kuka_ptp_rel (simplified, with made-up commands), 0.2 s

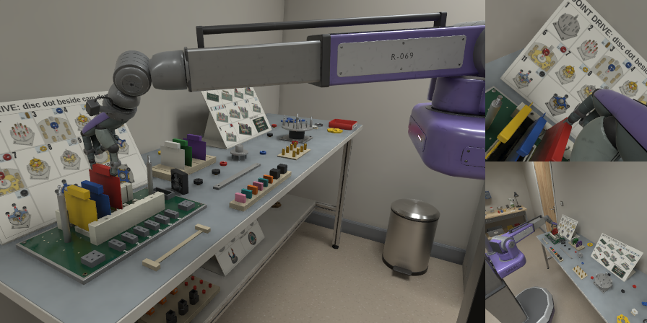R joints -26 85 228 -26 -59 46, 794 298 143, -2 -1 -100, 98 -21 -2, 28, tips 16 12 122, 16 77 123, 7 32 70, -8 28 64, -17 31 56. Torso joints 704. Base. Camera 284 866 394, 30 -90 -32, -95 -32 2

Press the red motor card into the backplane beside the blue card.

PTP_REL {A1 0.00, A2 -0.07, A3 0.1, A4 0.07, A5 0.10, A6 -0.18}
GRIP(13.0)
